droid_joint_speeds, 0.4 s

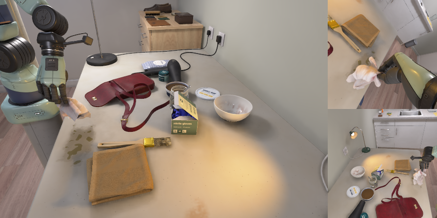R joints -65 0 -20 129 -38 44 73, 308 184 160, -17 -12 -98, 98 -10 -16, 0, tips 15 40 125, 22 52 126, 4 51 125, -13 47 121, -27 49 109. Camera 947 318 497, -79 27 -56, 32 95 0

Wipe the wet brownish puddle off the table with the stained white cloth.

[0.43, 0.42, -0.16, -0.45, 0.40, -0.27, -0.79, 1.00, 0.000, 0.000, 0.000, 0.000, 0.000, 0.000, 0.000, 0.000, 0.000, 0.000, 0.000, 0.000, 0.000, 0.000, 0.000]
